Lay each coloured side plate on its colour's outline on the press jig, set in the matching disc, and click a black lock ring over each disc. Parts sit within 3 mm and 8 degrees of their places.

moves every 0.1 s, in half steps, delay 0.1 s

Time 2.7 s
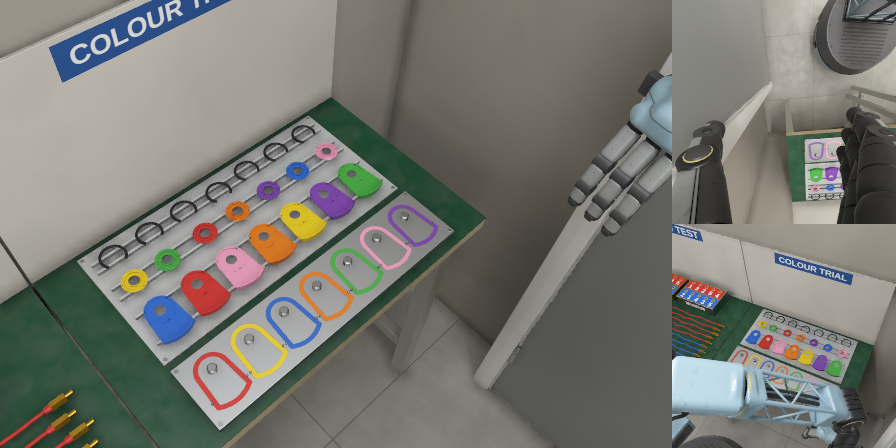C554 R620668394500600500419500442152t500408676i530590678m500590678r470590678e603527304

hold
Ri500503499r500503499
Ri500513494r500513494
Ri500520490r500520490
Ri500528483r500528483
Ri500521485r500521485
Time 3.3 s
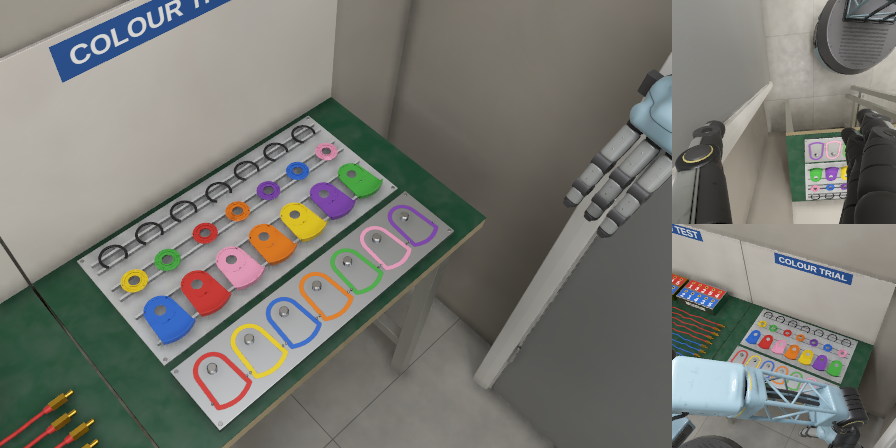C554 R620668394500600500419500442152t500408676i530606671m500590678r470606671e603527304

Ri500511491r500511491
Ri500505496r500505496
hold
Ri500507494r500507494
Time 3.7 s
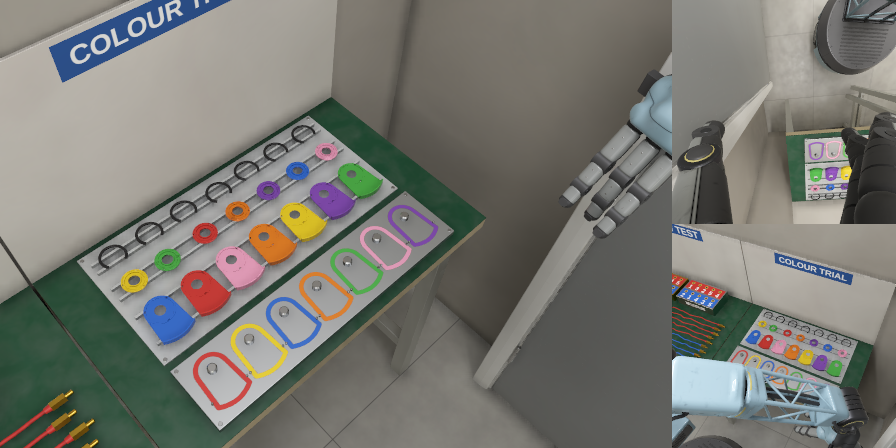C554 R620668394500600500419500442152t500407676i530619662m500590678r470619662e603527304

R498500500t500504500m500497500
R494500499t500507500m500493500
R478500502t500510500m500490500
R458500502500502500500t500510499m500490499
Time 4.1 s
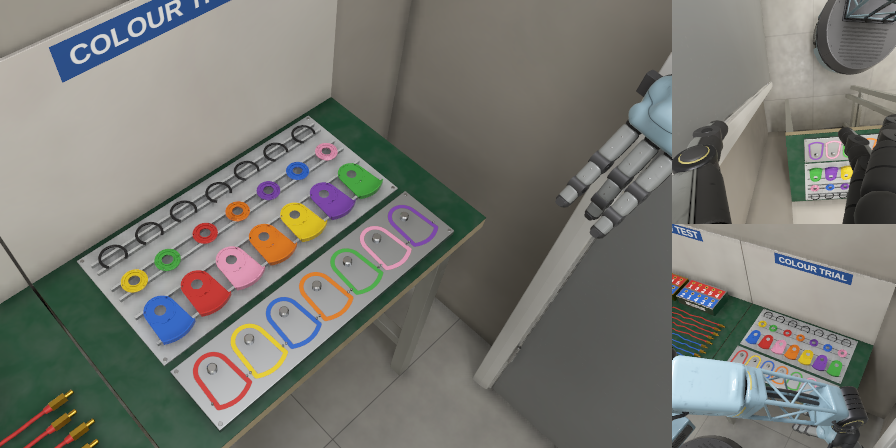C554 R620668394500600500419500442148t500413676i530624657m500585679r470624657e603527304

R433500506500508500500t500510499m500490499
R411502506500518500500t500508500m500490500
R395502510500528500500t500507500m500490500
R386504511500536500500t500506500m500489500
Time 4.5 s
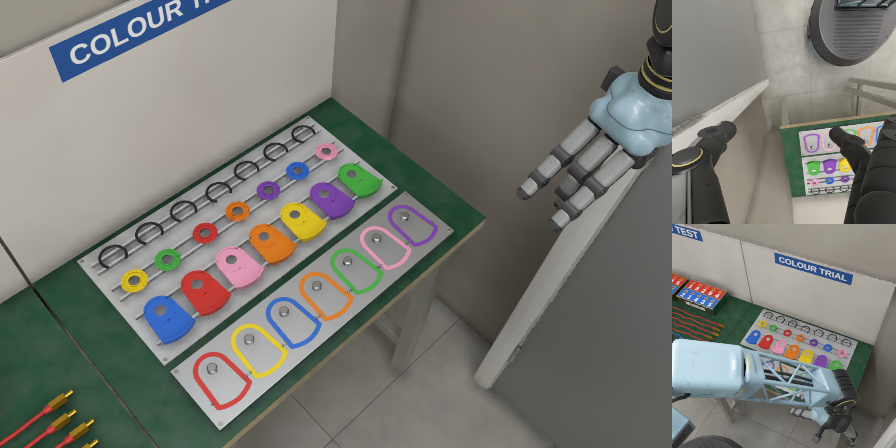C554 R605668395500600500414500449124t500424676i530625657m500571678r470625657e597526306

R384506513500542500500t500507500m500489500
R384508515500544500500t500507500m500495500
R384510517500546502500t500508500m500495500
R386512517500546502500t500508500m500496500
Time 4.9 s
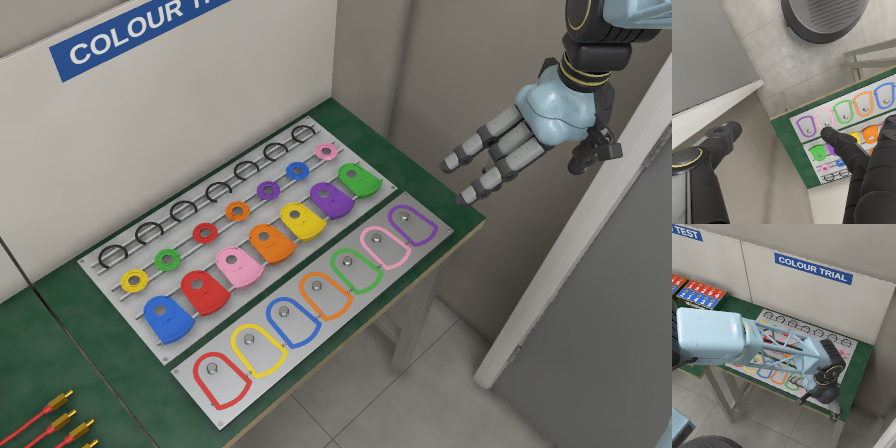C554 R582669398500600500403500476106t500431676i530625657m500561678r470625657e585524310

R388514519500548500500t500509500m500496500
R385514521500546500500t500503500i500499501m500490500r500499501
R385516523500546500500t500517500i500497503m500468496r500497503
R387520523500546502500t500499499i500500499m500501500r500500499
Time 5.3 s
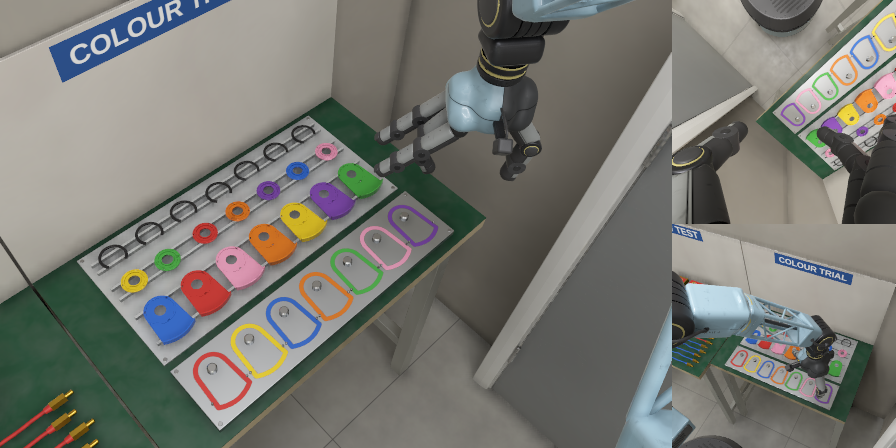C554 R558672403500600500400500510091t500439676i530624657m500553678r470624657e573525317

R389522524502548502500t500500499i500501499r500501499
R389522526502548500500t500498499m500515501
R389524528500546500500t500499500m500507500
R389528530500546500500
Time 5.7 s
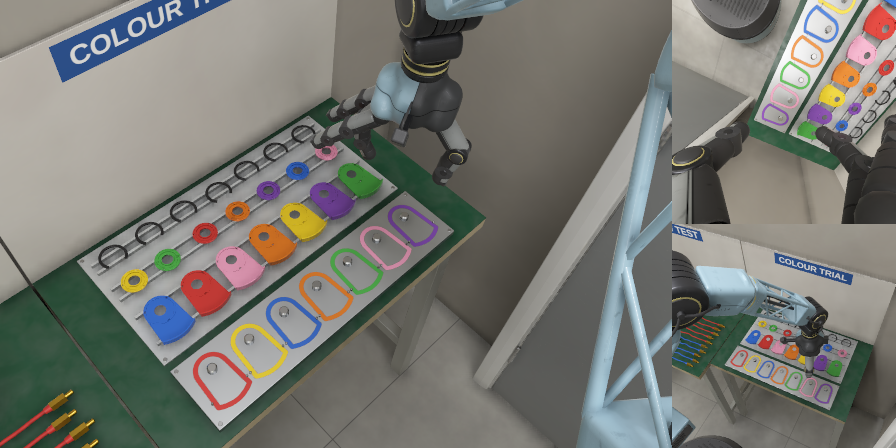C554 R536677408500600500409500542089t500442676i530625657m500554678r470625657e560529324

R392532532500544500500
R394532532502538500500
R396534532502530502500
R402538533502520502500
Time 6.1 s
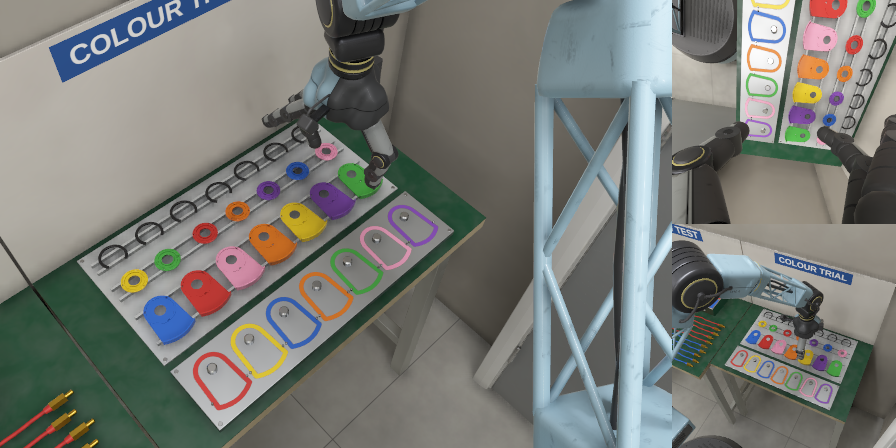C554 R514683414501600499426501567092t500441676i530625657m500556678r470625657e545536332

R419536528502510500500
R436532522502504500500
R458522514
R479514508
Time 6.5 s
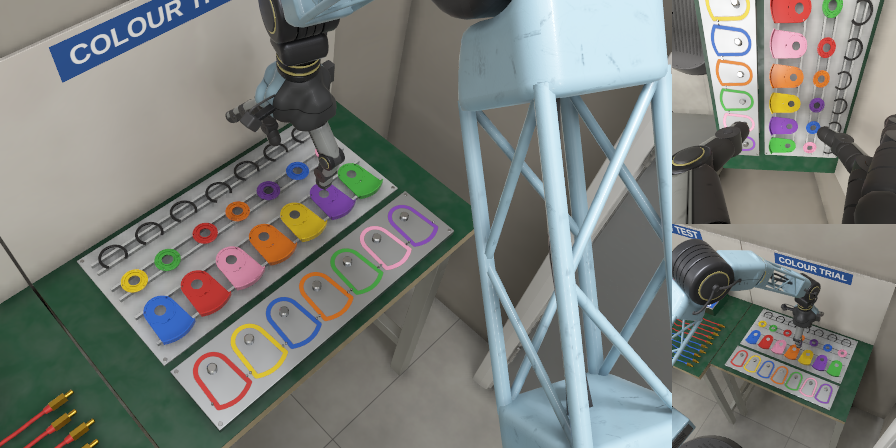C554 R498690419501600500431501572092t500441676i530625657m500556678r470625657e534544339

hold
R498502500
R500500500
hold
hold
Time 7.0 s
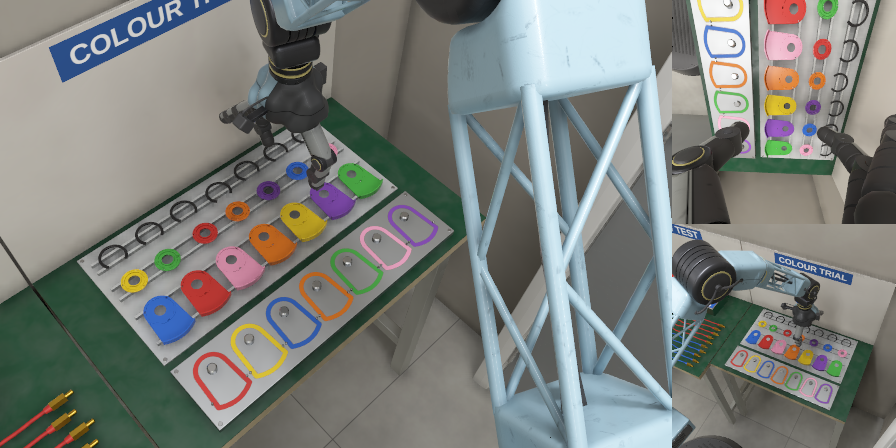C554 R497691420500600500431500572092t500441676i530625657m500556678r470625657e532546340

R504500502
R509504507
R522514518
R536528528
R549544539
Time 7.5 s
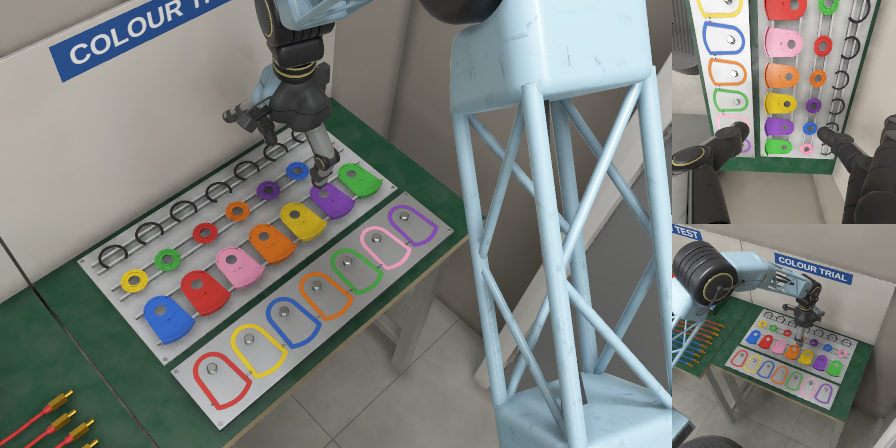C554 R498692422500600500431500572092t500441676i530625657m500556678r470625657e533547341

R556558546
R560568548502500502500
R560572548
R560572546
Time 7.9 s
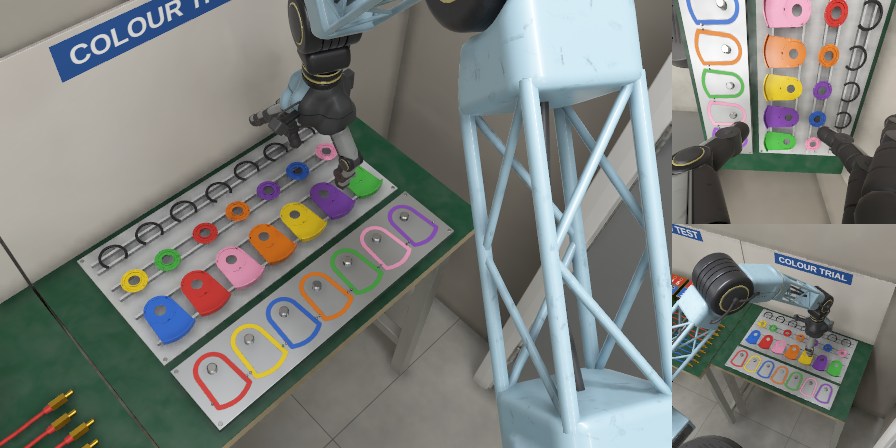C554 R509703431500600500431500572092t500441676i530625657m500556678r470625657e538556350

R558572548
R558572548
R556566546
R549554537
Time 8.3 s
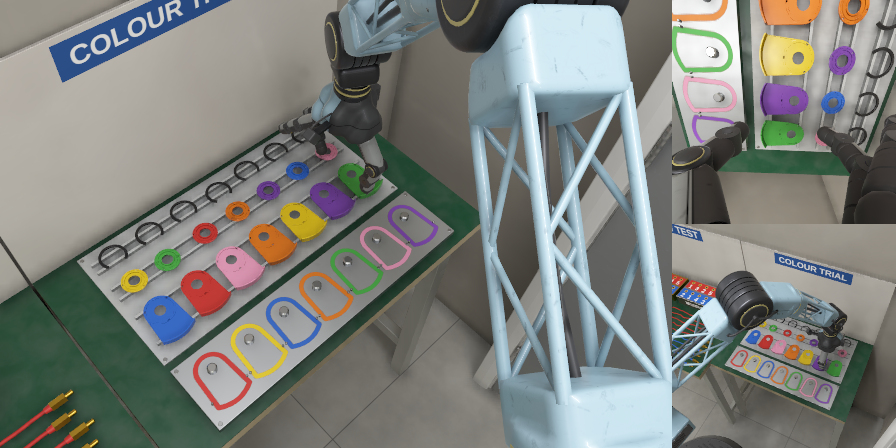C554 R521718440499600500431499572092t500441676i530625657m500556678r470625657e544569359

R538542528
R521524516
R509512509
R502502502502500500500
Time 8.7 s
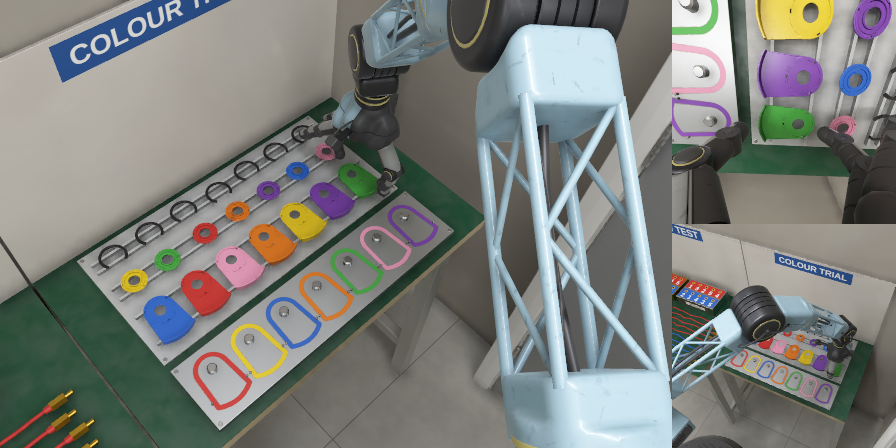C554 R529727446499600500431499572092t500441676i530625657m500556678r470625657e548578364

hold
hold
hold
R498506500500502500500
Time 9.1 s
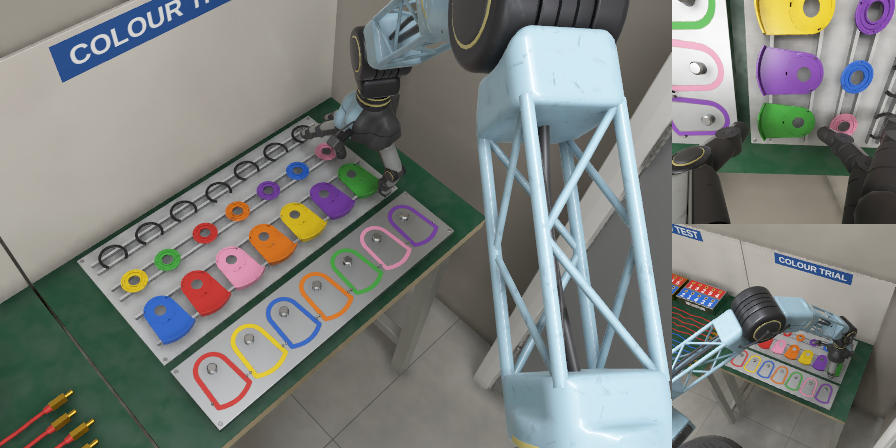C554 R529728447499600501431499572092t500441676i530625657m500556678r470625657e548578364

R498512500
R498520500500502500500
R498522500t500502500m500498500
R500518500t500506500m500495500
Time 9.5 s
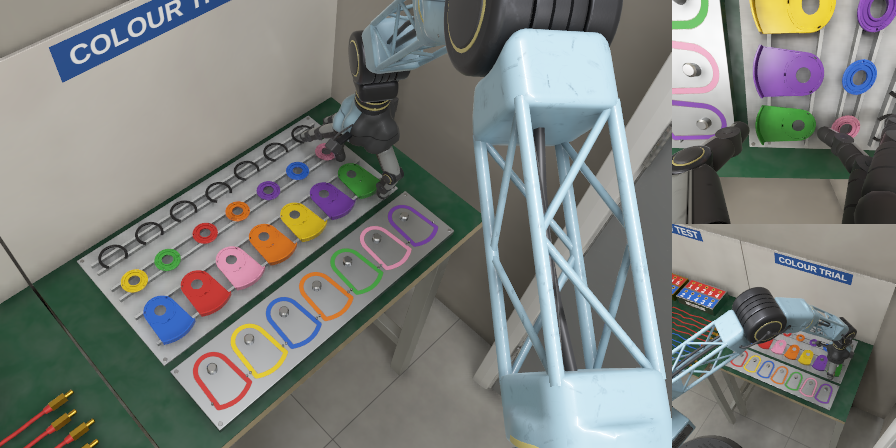C554 R529731447499600501432499573092t500441676i530625657m500556678r470625657e548579365

R500512500t500509500m500491500
Rt500511497m500489496
R500502500t500508497m500495500
Rt500498500m500495498
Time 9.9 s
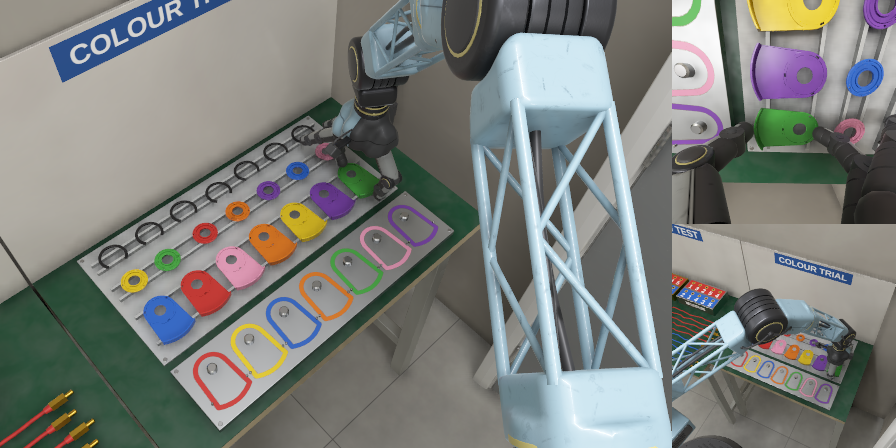C554 R529733447499600501432499573078t500448675i530625657m500549676r470625657e547581366

Rt500501502i500498501m500492500r500498501
Rt500503502i500495505m500488499r500495505
R500496500i500493506m500492500r500493506
R500488500t500505500i500492506m500493500r500492506
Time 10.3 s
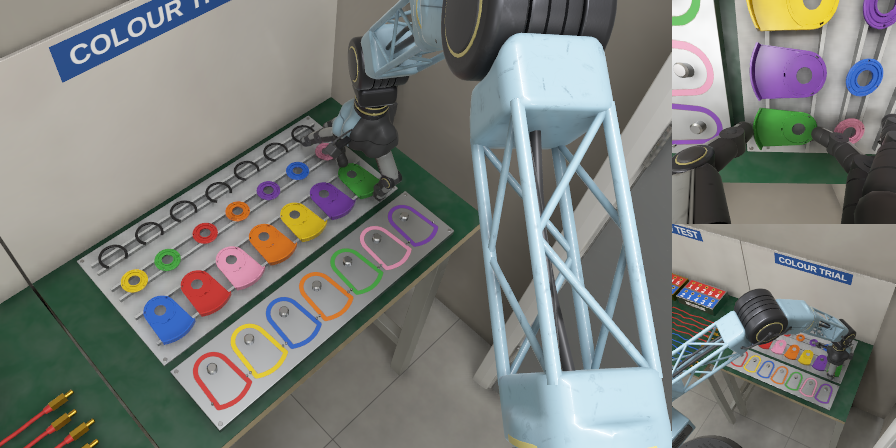C554 R529733447499600501432498573078t500447676i530622659m500548677r470622659e547581366

R500474496t500504500i500493505r500493505
R499460490i500494504r500494504
R499460470i500496503m500494499r500496503e510456479
R497476445e506452476
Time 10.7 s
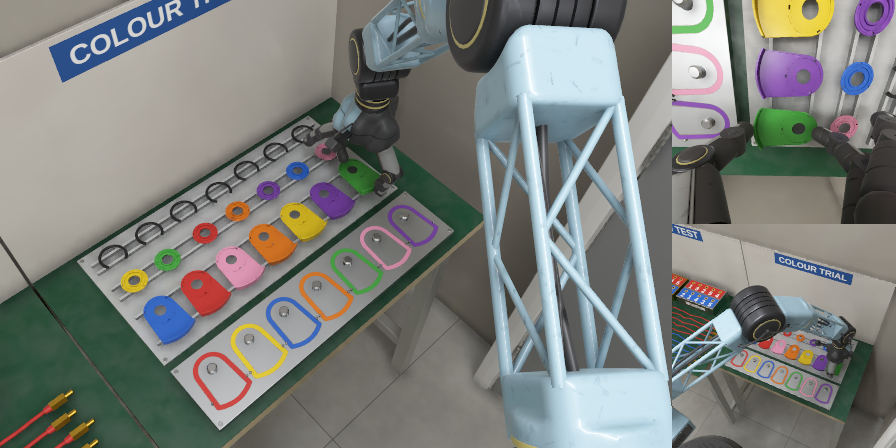C554 R529727445499600501432498573078t500447676i530613666m500548677r470613666e548578364

R496492417i500499501r500499501
R491498401498500500500
R493500389
R495498387i500501499r500501499
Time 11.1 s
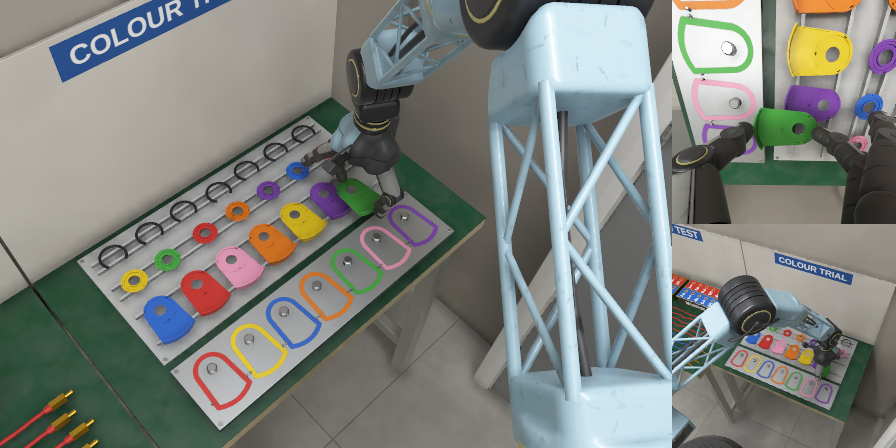C554 R527725428499600501432498573078t500447676i530612667m500548677r470612667e548567359

R497500387
R495502389498500498500
R493506401
R494512419
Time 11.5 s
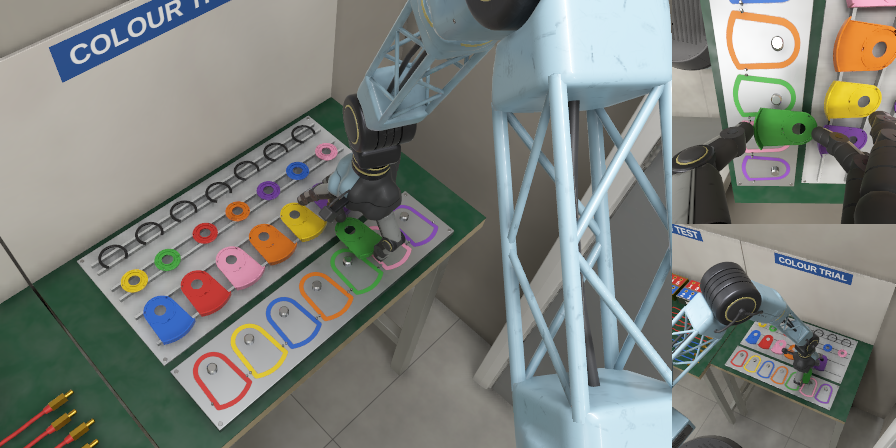C554 R527725406500600501432499573078t500447676i530612666m500548677r470612666e545556351

R497516445
R501514472
R499506490
R500502498498500500500
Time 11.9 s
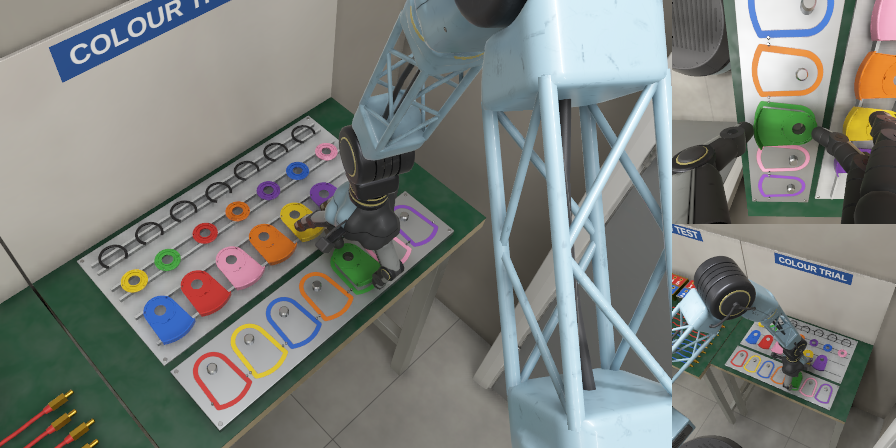C554 R526728396500600501432499573078t500447676i530613666m500548677r470613666e541554349

R500500500
hold
hold
R500506500
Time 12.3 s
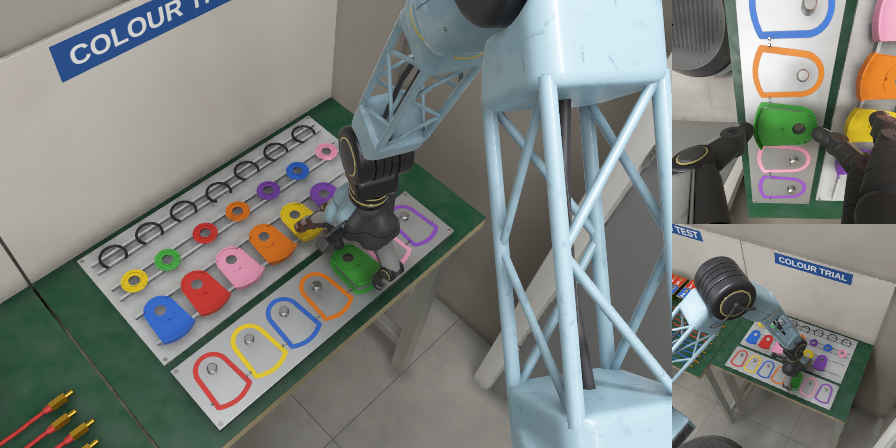C554 R526728396500600500432500573078t500447676i530613666m500548677r470613666e542554349

R500512500500498500500
R500518500
R500518498
R500516498
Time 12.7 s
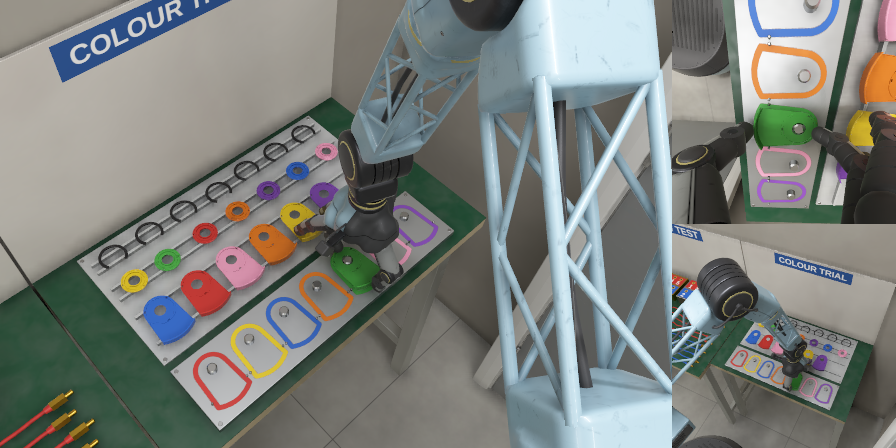C554 R526731396500600500431500572078t500447676i530613666m500548677r470613666e541556350

R498510500
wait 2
Rt500502500m500497500
R500500500t500501500m500501500
R500498500t500499500m500501501
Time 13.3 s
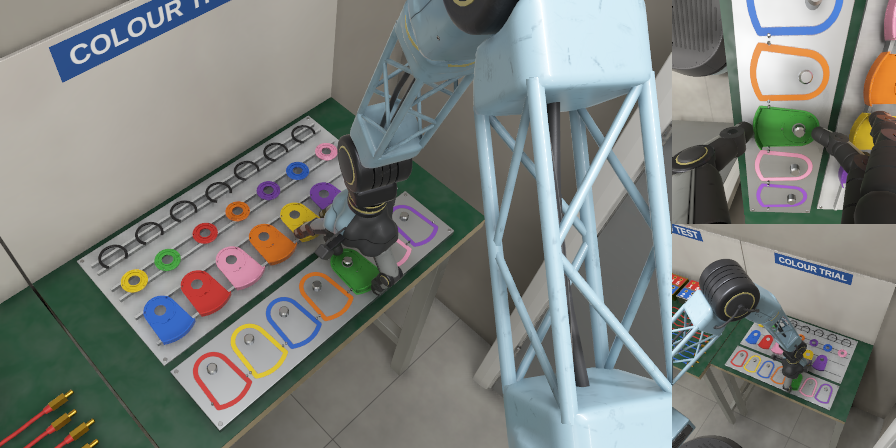C554 R526732396500600500431500572078t500447676i530613666m500548677r470613666e541557351

R500496500m500501501
R500490500t500498500m500501501
R500482502t500497500i500503498m500503501r500503498
R497470508t500494500i500507495m500507500r500507495
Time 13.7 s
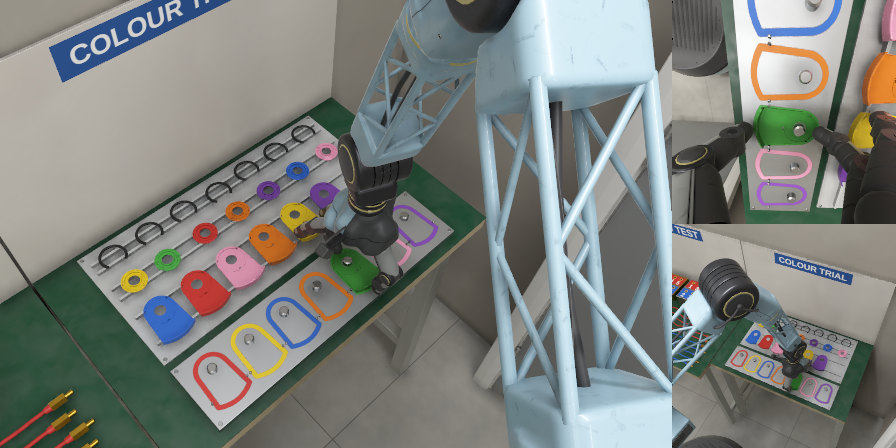C554 R526731396500600500431500572081t500446676i530613666m500550678r470613666e541556351

R494462516t500494500i500509493m500507500r500509493
R488470539t500496500i500508494m500505500r500508494
R484486567t500499500i500506495m500502500r500506495
R477498590500500500500
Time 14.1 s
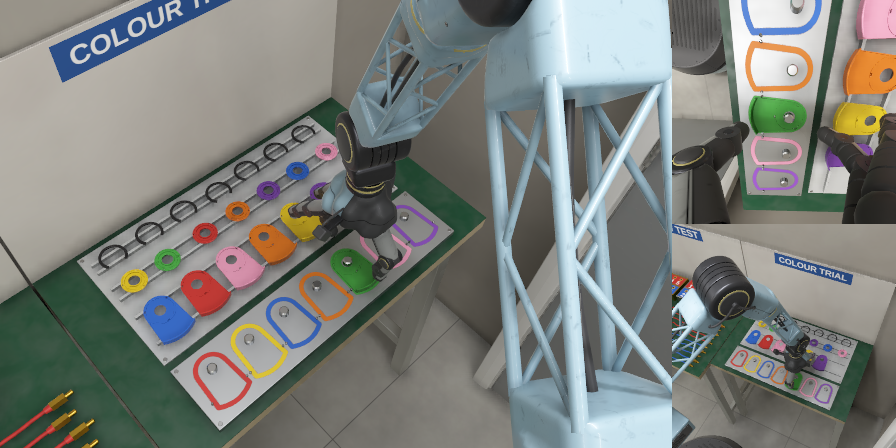C554 R524725401500600500431500572093t500441676i530623659m500557678r470623659e542553348

R472502604502500502500
R470502608i500503497r500503497
R472504604
R476510588
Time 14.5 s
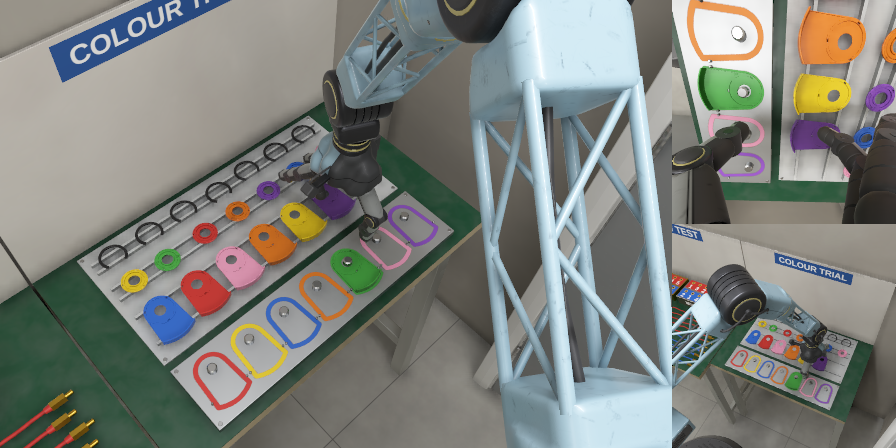C554 R519725422499600500431499572093t500441676i530622660m500557678r470622660e541562355

R482516567
R488514539
R494510518
hold
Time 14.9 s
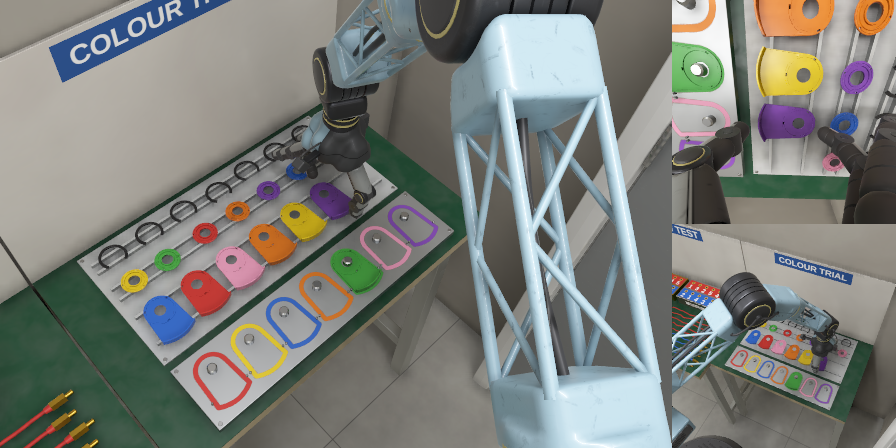C554 R515728434499600500431499572093t500441676i530622659m500557678r470622659e540571360

hold
R502500500
hold
R500500500
R500502500
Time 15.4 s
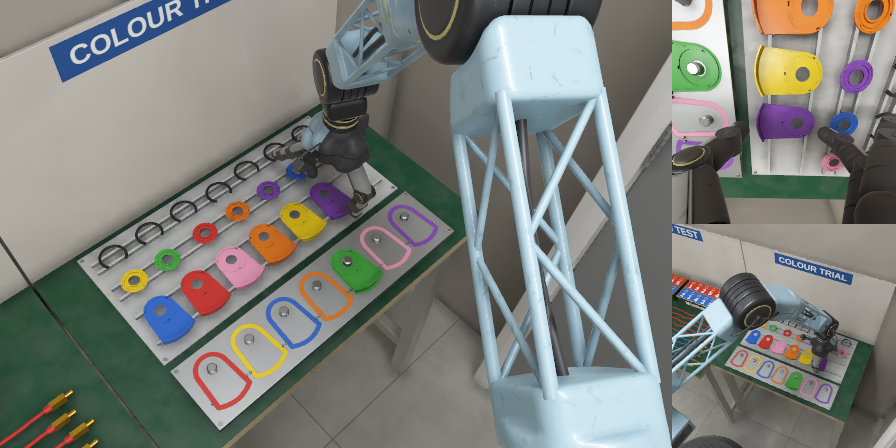C554 R516728434499600501431499572093t500441676i530622659m500557678r470622659e540572360

R500508500
R500514500500502500500
R500520500
R500518500t500503500i500502498m500496500r500502498
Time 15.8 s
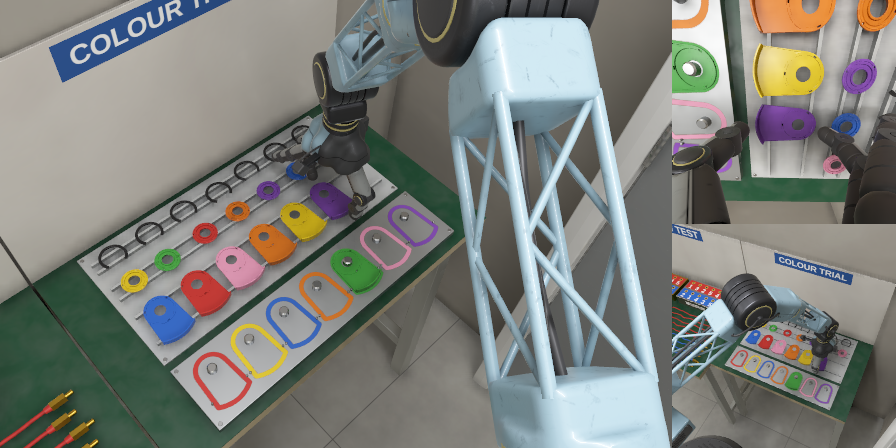C554 R516730434499600501432499573093t500441676i530622659m500557678r470622659e540573361

R500514498t500506500m500493500
Rt500510500m500490500
Rt500510498i500503497m500490496r500503497
R500500500t500502499m500495500
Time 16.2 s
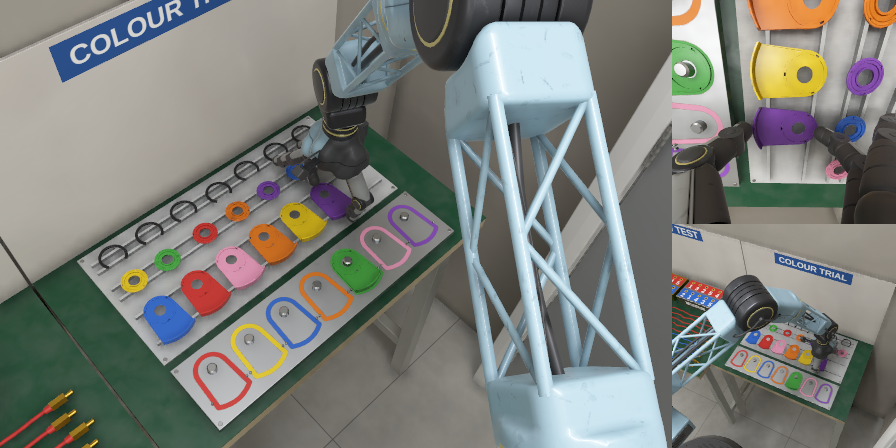C554 R516732434499600501432499573080t500447676i530621660m500550678r470621660e539575362

R500502500t500501500
Rt500504500i500502498m500492501r500502498
Ri500499501r500499501
R500494500500500500500i500497502r500497502
R502484498t500504500i500497502r500497502
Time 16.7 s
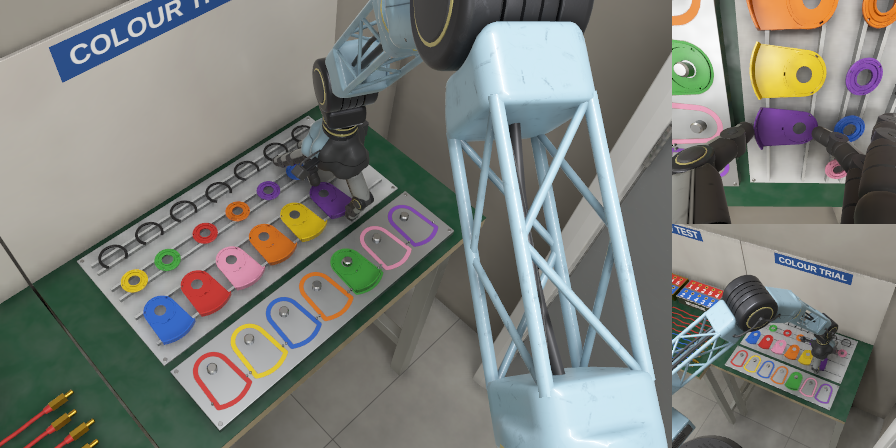C554 R515732434499600501432498573077t500448675i530620662m500549678r470620661e539575362

R506466497m500494500
R517458494i500495503r500495503
R539466488t500503500i500495504r500495504
R566484478i500496503r500496503
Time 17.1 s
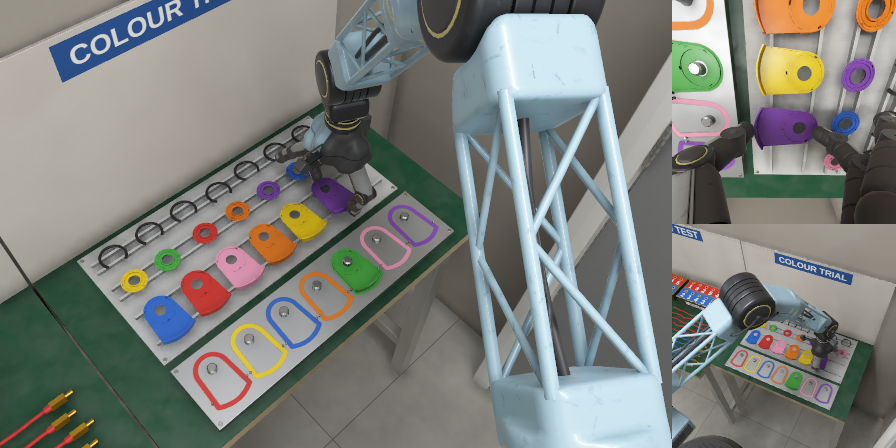C554 R517727434499600502432498573077t500448675i530615664m500549678r470616664e541570360

R589494472
R602498466498500500500
R604502464498500498500
R602504466i500501499r500501499
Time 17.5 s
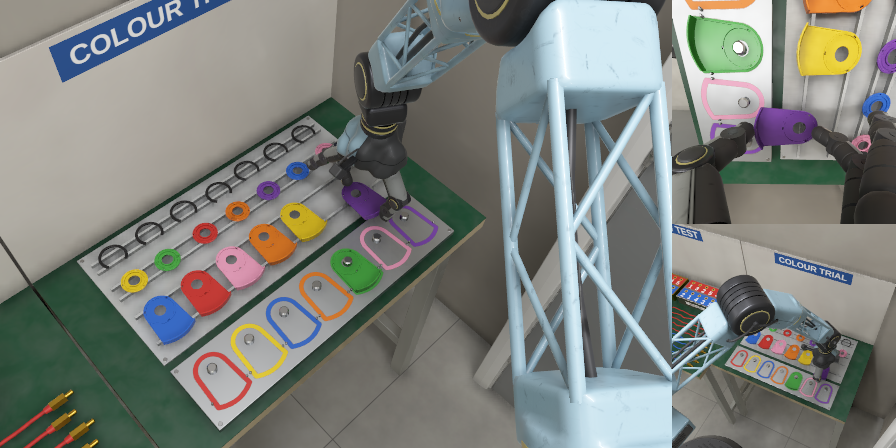C554 R533725428499600501432498573077t500448675i530612667m500548678r470612667e551564357

R585510472
R568514478498500500500
R540516486
R517510494
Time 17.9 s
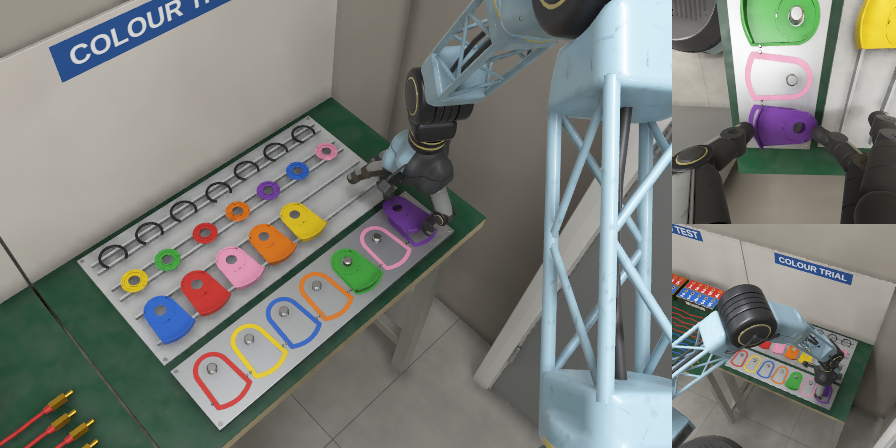C554 R551727422499600501432499573077t500448675i530612667m500548678r470612667e561562356

R502504498
hold
hold
hold
